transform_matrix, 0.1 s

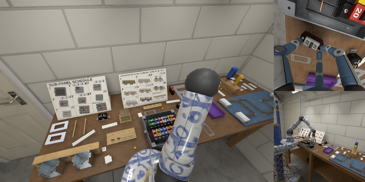R 333 -349 956, 0 0 -100, 97 -23 0, 40, tips 0 -60 146, 10 6 146, -10 6 147. Base. Camera 21 130 1625, 72 -18 -67, -25 -97 0
matrix: 0.229 0.973 0.001 0.333 0.973 -0.229 0.001 -0.349 0.001 0.000 -1.000 0.956; gripper: 0.040; thumb: 0.000 -0.060 0.146; index: 0.010 0.006 0.146; middle: -0.010 0.006 0.147
base: 0.000 0.000 0.000

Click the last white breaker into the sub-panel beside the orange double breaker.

matrix: 0.229 0.973 0.002 0.333 0.973 -0.229 0.001 -0.349 0.001 0.002 -1.000 0.944; gripper: 0.039; middle: -0.010 0.007 0.147
